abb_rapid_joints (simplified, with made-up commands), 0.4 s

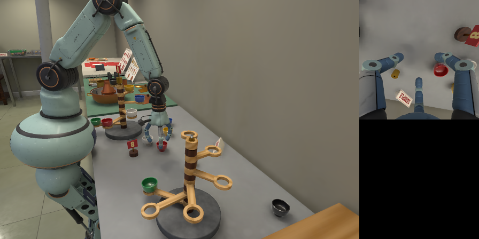R joints 33 32 120 6 24 -115, 339 -235 123, -1 -1 -100, 23 97 -1, 74, tips 0 -45 146, 39 23 146, -39 22 146. Torso joints 301. Base. Camera 54 -1020 595, 40 82 -40, 90 -43 2
MoveAbsJ [33.0,31.5,119.8,6.4,23.7,-115.1], v10, fine, tool0;
g_MoveTo 73.6;
Set_thumb [0.0,-45.1,146.3];
Set_index [38.9,22.5,146.4];
Set_middle [-38.7,21.9,146.1];
Set_torso [300.6];
Set_base [0.0,0.0,0.0];

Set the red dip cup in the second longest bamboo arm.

MoveAbsJ [21.0,33.1,119.1,6.4,22.3,-113.0], v300, fine, tool0;
g_MoveTo 74.7;
Set_thumb [0.0,-45.5,146.4];
Set_index [39.9,22.2,146.5];
Set_middle [-39.6,22.7,146.1];
Set_base [0.0,-0.2,0.0];
